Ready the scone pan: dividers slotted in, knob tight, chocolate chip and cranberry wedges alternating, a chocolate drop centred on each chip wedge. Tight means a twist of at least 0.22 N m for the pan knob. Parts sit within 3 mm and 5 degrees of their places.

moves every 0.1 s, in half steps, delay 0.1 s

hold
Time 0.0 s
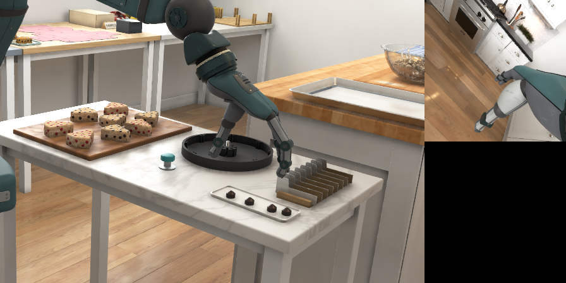C516 R518569483500600499588500453096t515488623i524605624m506606625e414506536

hold
Ri501500500
Ri502500500m501500500
Rm502500500
Rm502500500
hold
Ri501500500
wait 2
R500496500
R500488500e500488500
R500476500e500474500
R500464500e500460500
R500454500e500456500
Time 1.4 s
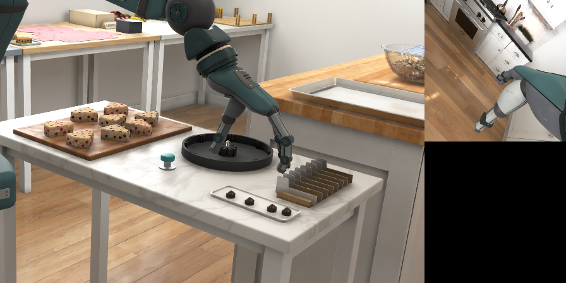C516 R518567483500600499588500453096t515488623i524605624m506606625e414504536

R500444500e498454500
R500444500e498456500
R500450500e500456500
R500458500e500456500
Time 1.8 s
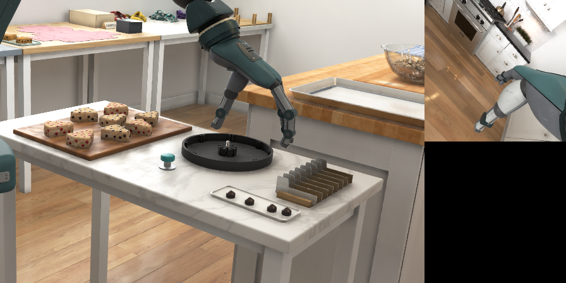C516 R518556483500600499588500453096t515488623i524605624m506606625e414495536

R500458500e500456500
R500460500e500458500
R500458500e500458500
R500458500e500456500
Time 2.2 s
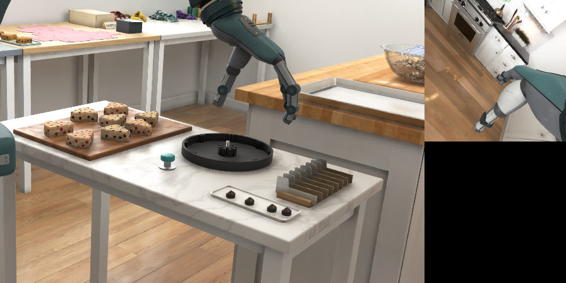C516 R518547483500600499588500453096t515488623i524605624m506606625e414486536

R500454500e500456500
R500456500e500456500
R500458500e500456500
R500460500e500456500
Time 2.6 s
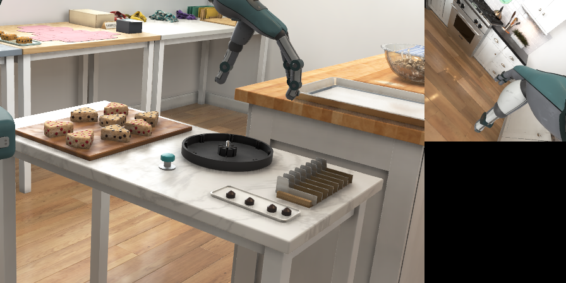C516 R519538483500600499588500453096t515488623i524605624m506606625e414477536

R500458500e500456500
R500456500e500456500
R500458500e500456500
R500466500e500456500
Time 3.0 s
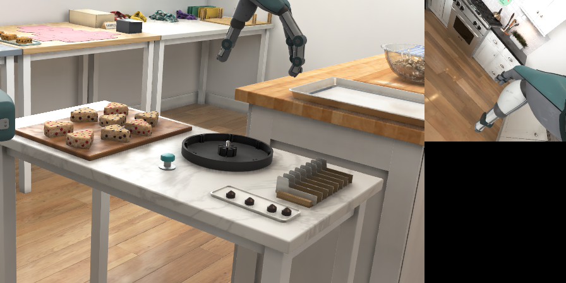C516 R518529483500600499588500453096t515488623i524605624m506606625e414467536

R500480500e500468500
R500492500
hold
hold
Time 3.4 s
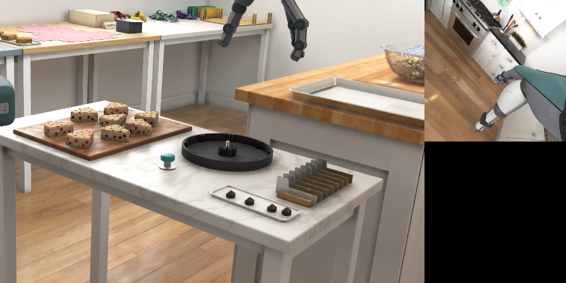C516 R519525483500600499588500453096t515488623i524605624m506606625e414461536

hold
hold
B501500499
B507500491
B517500477
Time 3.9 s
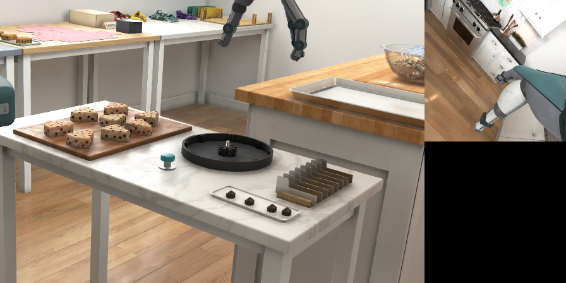C516 R518525483500600499588500453096t515488623i524605624m506606625e415461536

R502500500 B529499461
B539498447
B548497437
R500500498 B553497430
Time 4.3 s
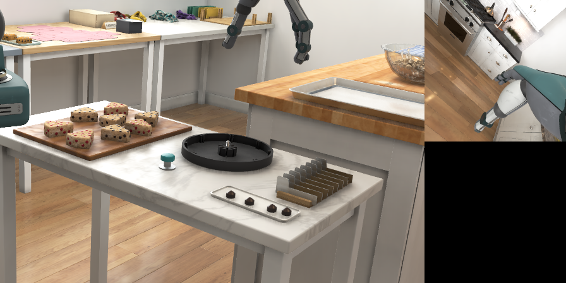C516 R520525475500600499583500445096t515488623i524605624m506606625e421461538

B557496426
B558496423
B556496426
B551497432
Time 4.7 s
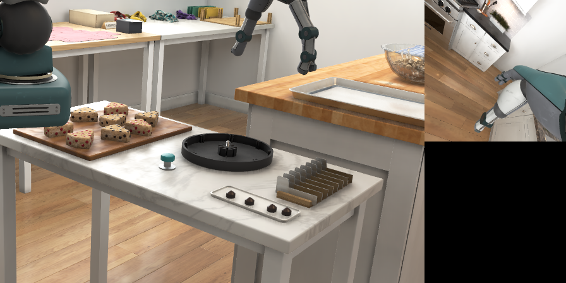C516 R520525458499600499570500428096t515488623i524605624m506606625e437461540

B545497441
B536498453
R498500500 B525499468
R500498502 B513499484
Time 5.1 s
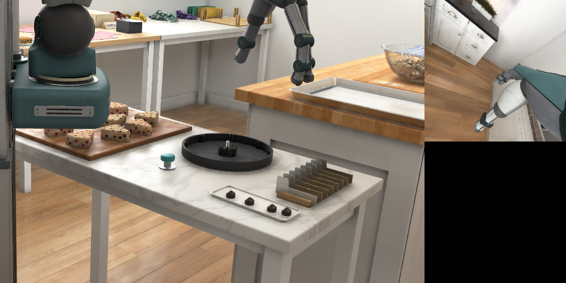C516 R518525444499600500556500417096t515488623i524605624m506606625e451461539

R498498502
hold
hold
R502500500
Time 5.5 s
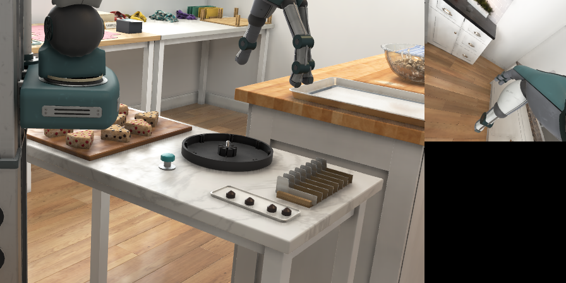C516 R518525442499600500554500416096t515488623i524605624m506606625e453461539

hold
hold
R504504506502502498500t500501500i500499500m500499500
R525520536510508495500t500511501i500485501m500488500
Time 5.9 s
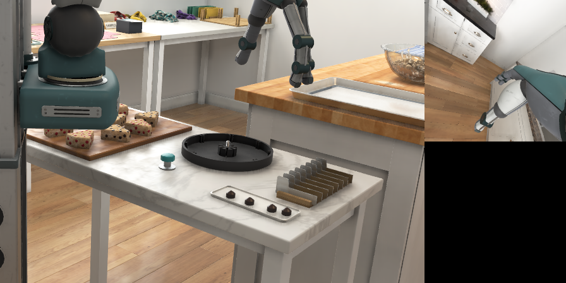C516 R518525442500600500554500416096t515488623i524605624m506606625e453461539

R547540568519514489500t500512501i500485501
R560552587525518488500t500515501i500487500m500488500
R559552593525520488500t500513500i500489500m500488500
R555552592525522488500t500513500i500488500m500488500
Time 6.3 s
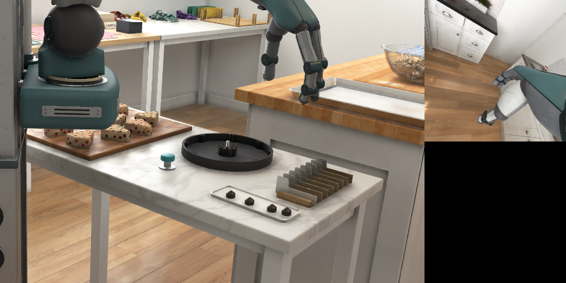C516 R528533456507599513545508411075t515502624i524590625m506593625e455461542

R553552596525522490500t500513500i500488500m500488500
R551554598527522492500t500512500i500488500m500488500
R549554600525522494500t500510500i500488500m500488500
R544554602524522496500t500509500i500488500m500488500
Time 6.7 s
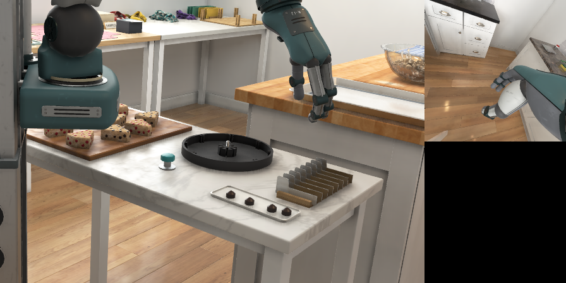C516 R538544476517594528532522408045t515517624i524575625m506578625e457460546

R542554604524522498500t500509500i500489500m500488500
R538554605524522498500t500510500i500494500m500489500
R534556607522522500500t500509500i500496500m500494500
R530554609522522502500t500504500m500496500
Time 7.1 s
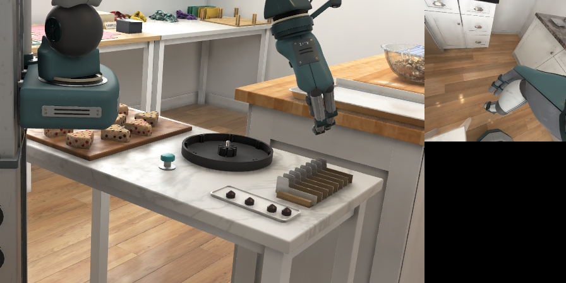C516 R547555497525588540518537409021t515528625i524563626m506564626e461460549

R528556610522522504500t500500499
R524556608520522504500t500504499i499497499m500496499
R520556610518522505500t500502500i500499500m500499500
R516556612517524507500
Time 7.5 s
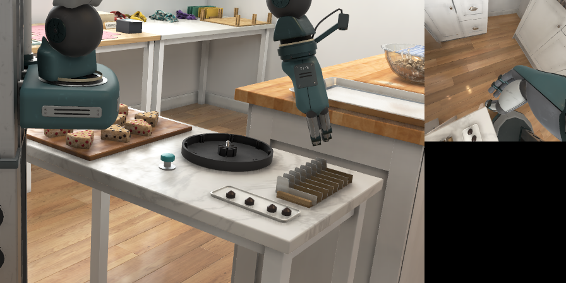C516 R552566519530582548503550413014t515531624i524561625m506561625e466461553

R514556611517524507500i500501500
R509556613515522509500
R505556613513522511500
R501556612511522511500
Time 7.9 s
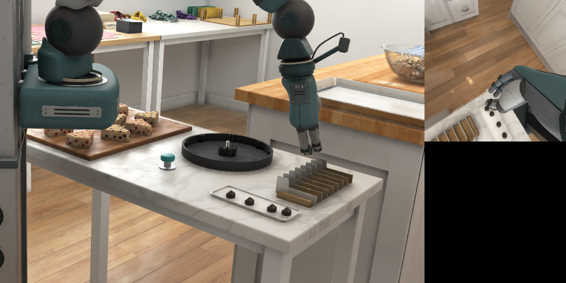C516 R554578542533578553486559421014t515532624i524561625m506561626e472463558

R497558612511524513500
R491558612509524513500
R490558608507522515500
R488558601505520512500
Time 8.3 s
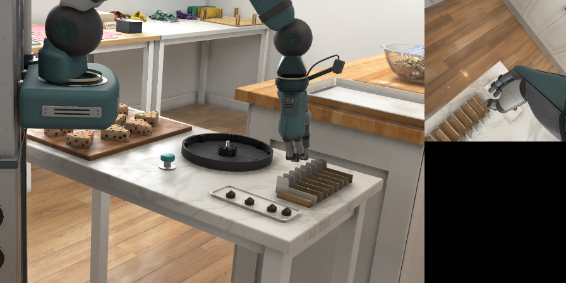C516 R554590565536578552467563429014t515532624i523561625m506561626e480467566

R487560589503518512500
R489566569501514510500
R493564546500510506500
R496542524
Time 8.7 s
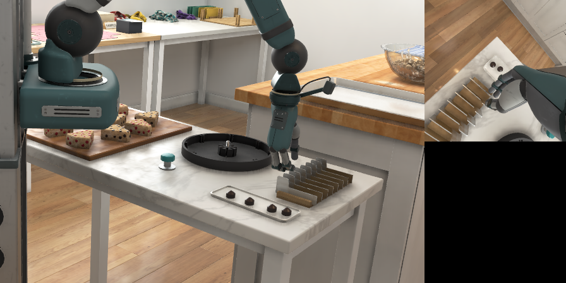C516 R551605583535580549454560435014t515532624i523561625m506561626e490475575

hold
R498500500500500500500
hold
R500504498
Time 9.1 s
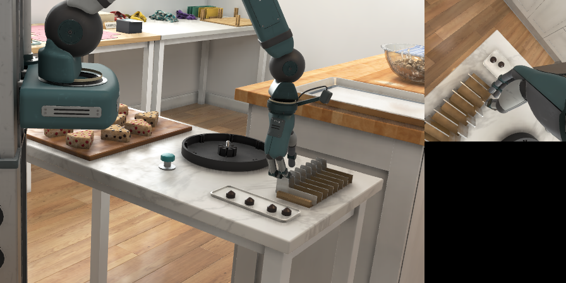C516 R551607584535580549453560435014t515532624i523561625m506561626e491476576

R492520495
R485538493
R486546495
R494542498
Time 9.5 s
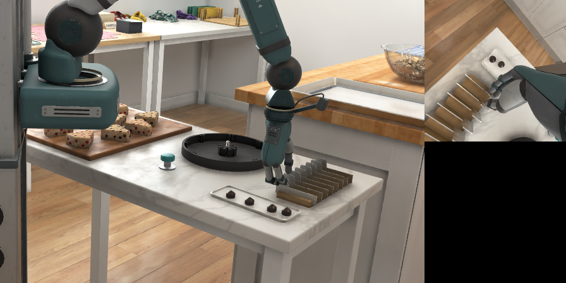C516 R549612583535580549453560435014t515532624i523561625m506561626e493477576

R498526500
hold
hold
Rm501501500
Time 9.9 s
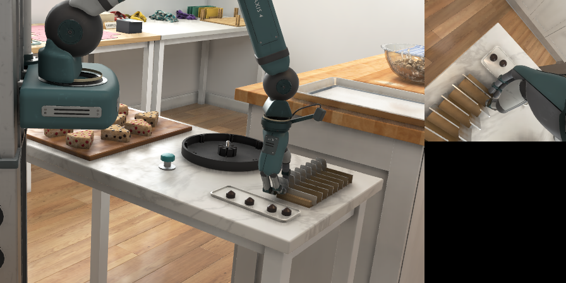C516 R548616583535580549453560435013t515532624i523560625m506560625e496481576

Rt500505500i501497501m500495500
hold
Rt500505500i500496500m500495500
Rt500505500i500494500m500495500
Rt500505500m500495500
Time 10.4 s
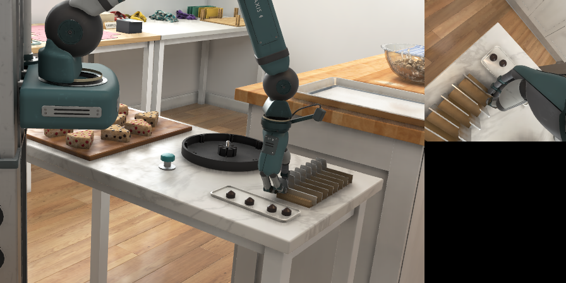C516 R548616583535580549453560435005t515536625i524557626m506556625e496481576

Rt500500499i500495500m500500499
R502500500t500504498i499499499m500498498
Rt500508497i498497498m500496497
R500500500500500498500t501509497
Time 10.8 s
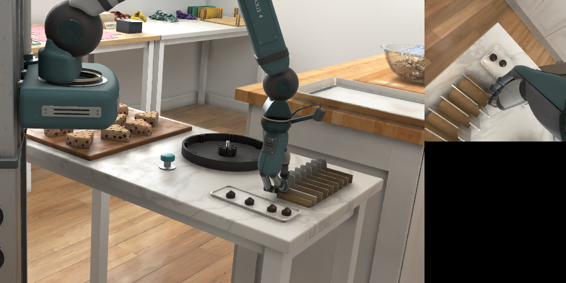C516 R548616583535580549453560435002t515537624i524554626m506555625e496481576

R496500502501500490500
R494498502501500482500t501506498
R496494502501500484500
R500490502
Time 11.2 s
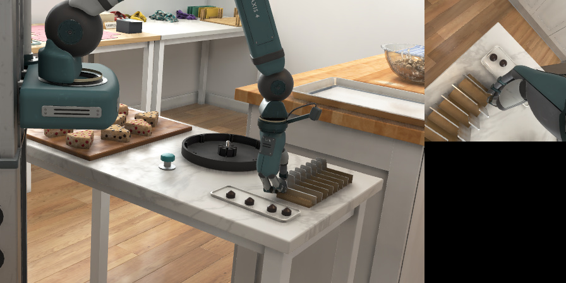C516 R548616583540577549457563436000t516539624i523555625m507555625e495480576

R500486500
R498486498
Rt500506498i500496498
R498498500
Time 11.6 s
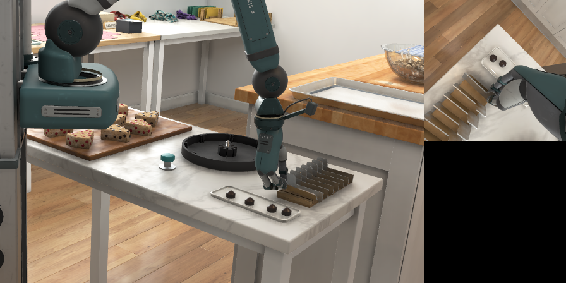C516 R548614583543576549459565436000t516540623i523555625m507553624e493478575

hold
hold
R498492498
R496482496500500502500t500510497i498494498m499496498
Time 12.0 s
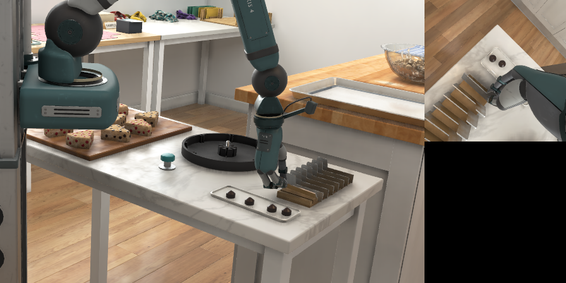C516 R548614583543576549459565436000t516540623i524555625m507553624e493477575

R496468494499500510500t501516494i498491497m499493497
R498456496499496518500
R502450506499480514500i498490496m499492496
R498454520500462506500
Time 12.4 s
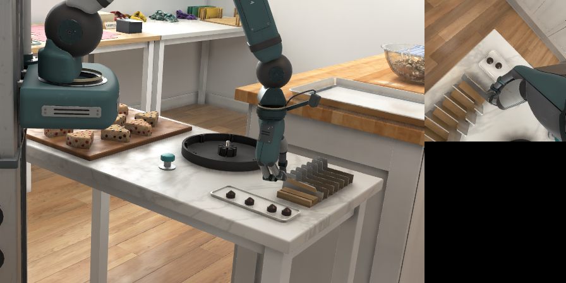C516 R547607582535579550455561434000t516541623i524554625m506553625e489473575

R497468534500440502500
R497482542500424500500
R496492548500416500500
R496496550500410500500
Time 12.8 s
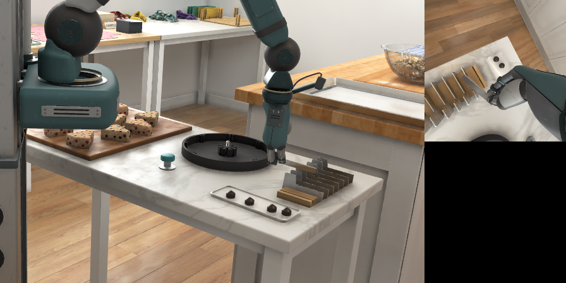C516 R545601588514580559482560422000t516541623i524554625m506553624e487471576

R494496552500408500500
R494496554500408500500
R492496556500410500500
R492498556500410500500
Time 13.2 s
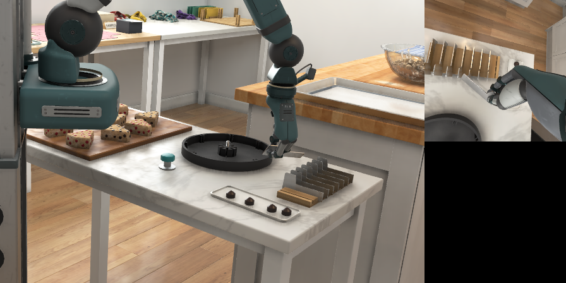C516 R543600599476580555532560427000t516541623i524554625m506553624e487473581

R488498555500408500500
R488498555500408498500
R486496555500408498500
R484496557500408500500
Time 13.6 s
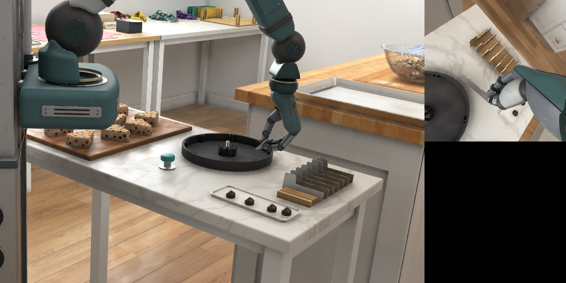C516 R540600609447580529570560461000t516541623i524554625m506553624e488474587

R482496557500408500500t500515494m500493497
R478498554500410500500
R476496554500410500500
R474496554500408500500
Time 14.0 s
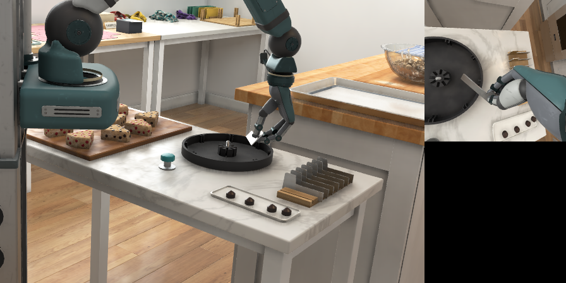C516 R536599619441580491579560512000t515541623i524554625m506553625e487476594

R472498552500408500500
R470498550500408500500
R468498550500410500500
R468496548500410500500
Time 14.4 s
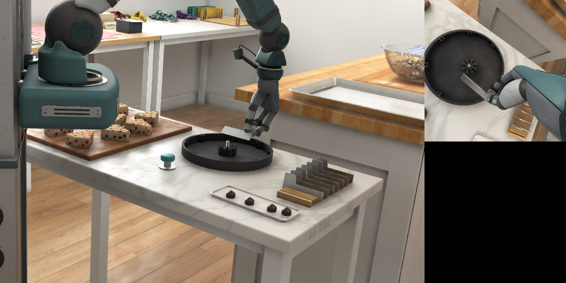C516 R531599629458580457555560558000t515541623i524554625m506553625e485477602

R466496546500408500500
R465498543500408500500
R463498543500408500500
R463496541500410500500
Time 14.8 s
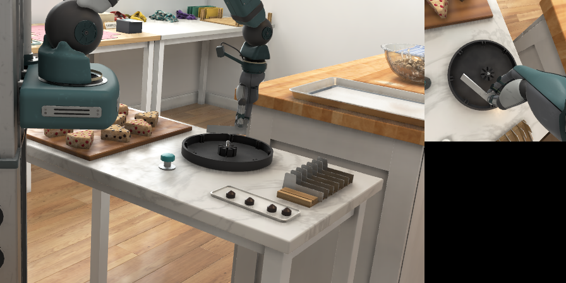C516 R525598638493580440509560579000t515541623i524554625m506553625e480476608

R463496539500410500500
R461496535500410500500
R461498535500408500500
R461498533500408500500
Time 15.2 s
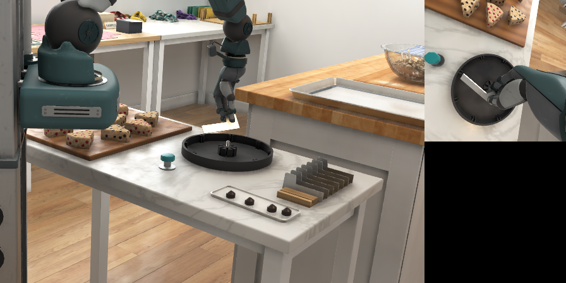C516 R519598646531580448459560569000t515541623i524554625m506553625e474474613

R463498533500408502500
R464496531500410502500
R464496531500410502500
R465496531500410500500
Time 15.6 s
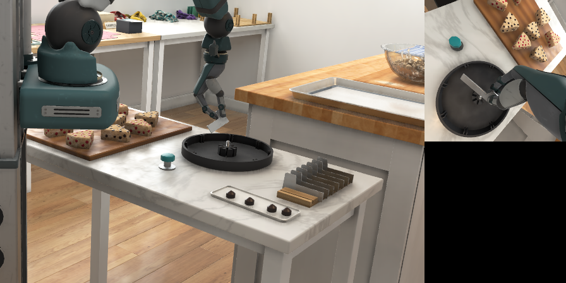C516 R512597655556580478426560530000t515541623i524554625m506553625e468473615

R466498529500410500500
R468500528500412500500
R472510526500422500500
R476522522500436500500
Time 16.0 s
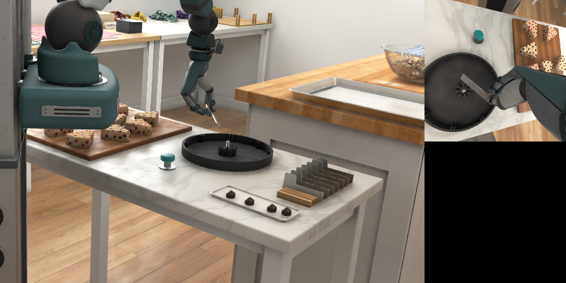C516 R504597663557580520424560474000t515541623i524554625m506553625e462471617

R485542515500456500500
R491552507500476500500
R498538502500490500500
hold
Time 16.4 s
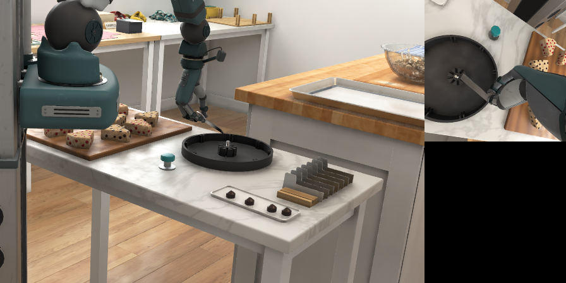C516 R501606667549580534434560454000t515541623i524554625m506553625e464475621

hold
hold
R500510496500494500500
R503520492500488500500
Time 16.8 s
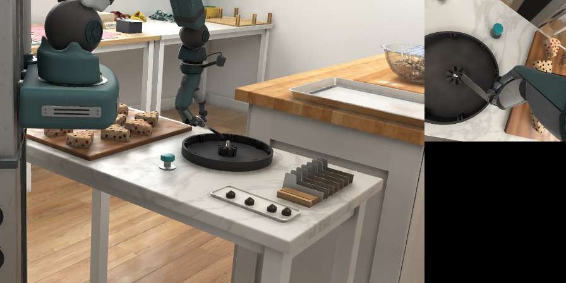C516 R501606667549580535435560454000t515541623i524554625m506553625e464475621

R503526492500490500500
R500524496
R500522500
R500518500
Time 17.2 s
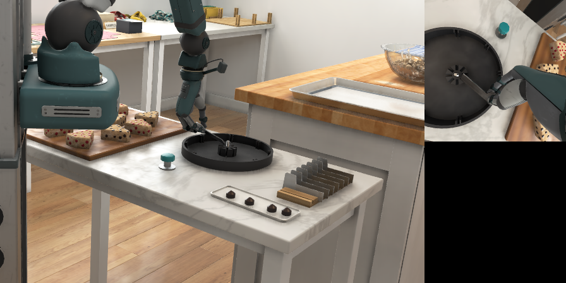C516 R501611666547580538438560450000t515541623i524554625m506553625e466477623

R500516500
R500516500
R502512498
R504510498
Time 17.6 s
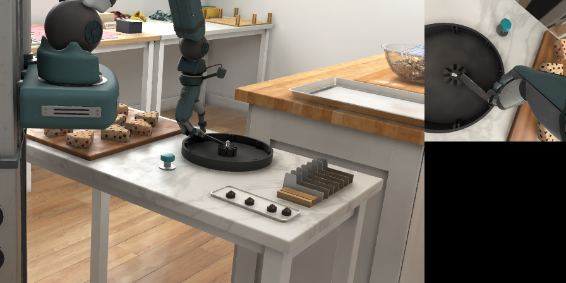C516 R501614666547580538438560451000t515541623i523553624m506553625e467479625

R506510496
R506510496
R504514496498498502500
R504516498498496502500
